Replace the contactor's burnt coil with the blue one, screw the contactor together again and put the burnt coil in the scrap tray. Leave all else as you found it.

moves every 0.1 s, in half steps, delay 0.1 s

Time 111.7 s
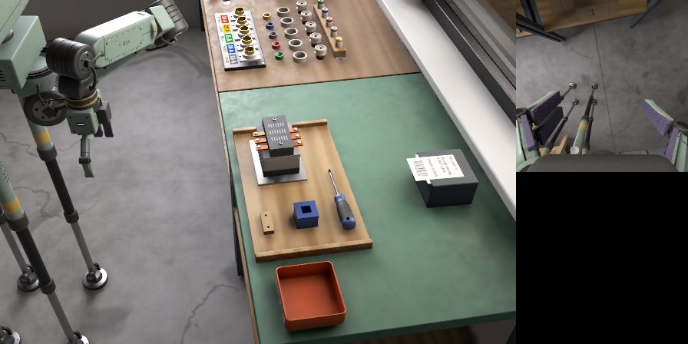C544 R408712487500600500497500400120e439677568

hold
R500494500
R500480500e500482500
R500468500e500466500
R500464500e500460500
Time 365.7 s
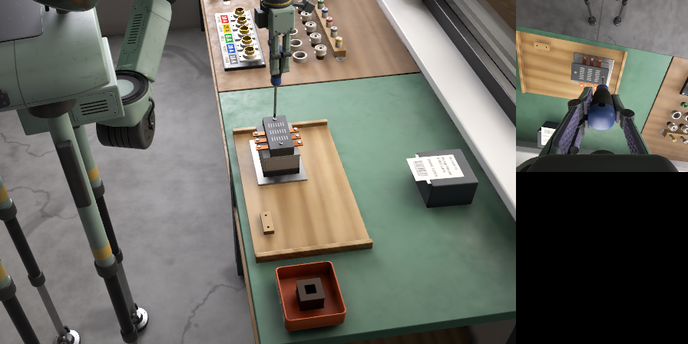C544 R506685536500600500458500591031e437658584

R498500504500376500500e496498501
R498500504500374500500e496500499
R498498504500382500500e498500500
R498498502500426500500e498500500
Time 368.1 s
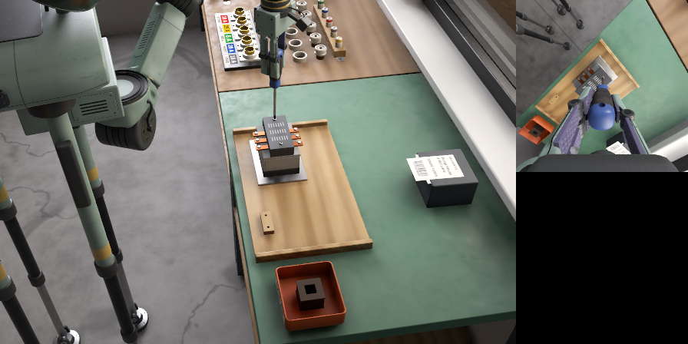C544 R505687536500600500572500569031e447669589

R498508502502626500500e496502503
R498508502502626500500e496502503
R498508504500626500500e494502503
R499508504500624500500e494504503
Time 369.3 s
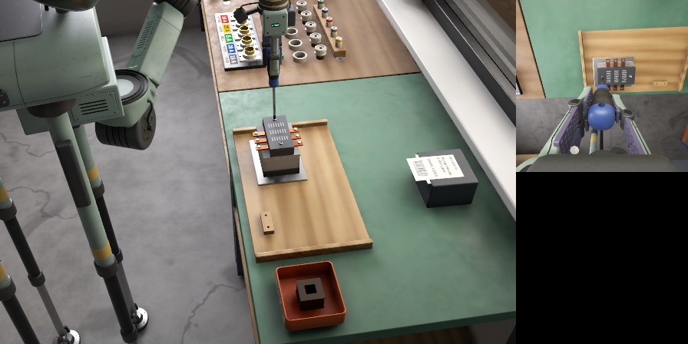C544 R504687537500600500508500400031e445669590

hold
R502502500
R500496500
R500492500e492490497
R500490500500496498500e488486496
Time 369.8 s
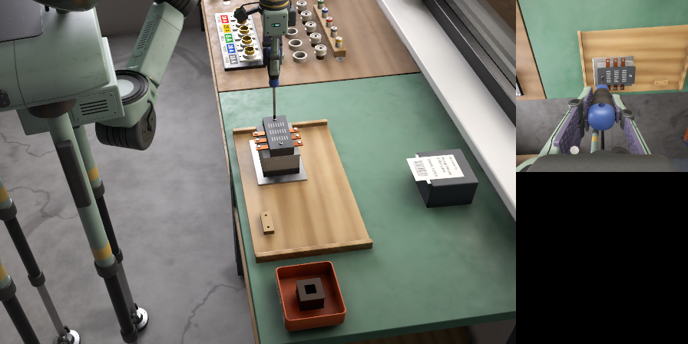C544 R505687537499600500508500400031e445669589

R500494500500474500500e483480494
R500498498500448500500
R499500496500416500500
R499500496500390500500e464460483
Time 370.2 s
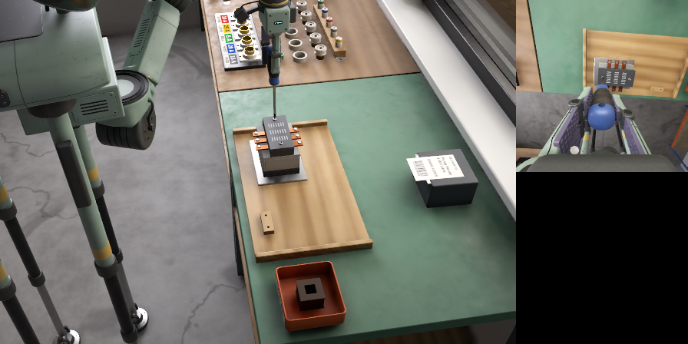C544 R505686537500600500533500406031e440662587

R499498496500378500500e472466484
R502500496500378500500e487482490
R502500496500376500500e497494496
R502500496498376498500e502502500
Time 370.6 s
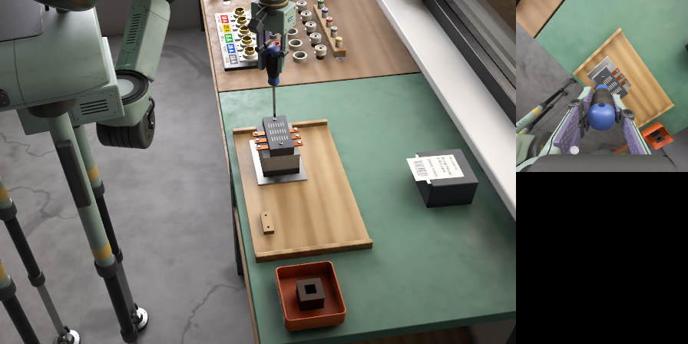C544 R505686536500600500594500465031e436658584

R504498499500376498500e504502501
R504500501500374500500e506500499
R504500501500376500500e506500499
R504500501500378500500e504500501
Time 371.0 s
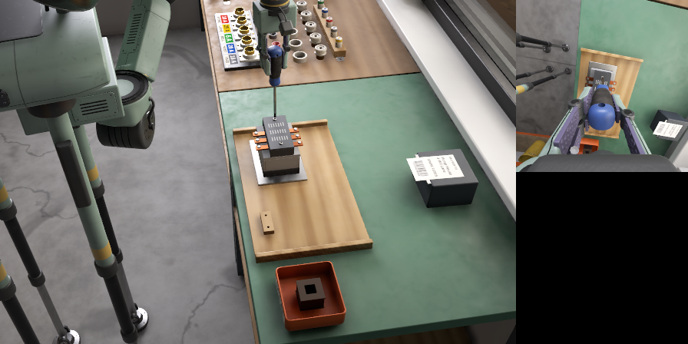C544 R505686536500600500586500550031e437658584

R504500501500374500500e504500501
R504500502500376500500e502502500
R504500502500378500500e500502500
R502498502500374500500e500502500
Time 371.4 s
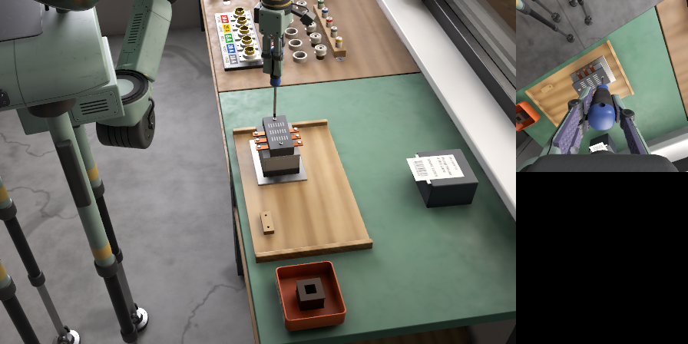C544 R506686536500600500526500597031e438658584

R502498502500376500500e498500500
R501500504500376498500e498500502
R499500506500376500500e496500501
R498500504500376500500e496500501
